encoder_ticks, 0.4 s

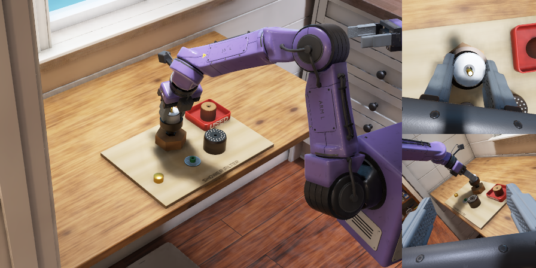R joints 151 77 47 129 -2 -29 141, 446 -104 289, 35 93 -10, 89 -36 -26, 94. L joints 154 -8 -25 102 56 -45 142, 573 359 109, 44 -2 -90, -5 -100 0, 39. Torso joints 626. Base. Camera -666 1014 1095, 69 -41 -60, -48 -88 5
3761,2926,2584,3510,2029,1721,3652,94,3798,1956,1761,3212,2682,1535,3661,39,626,0,0,2048

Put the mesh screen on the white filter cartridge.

3761,2926,2584,3511,2028,1721,3653,94,3806,1952,1758,3210,2679,1524,3669,58,626,0,0,2048
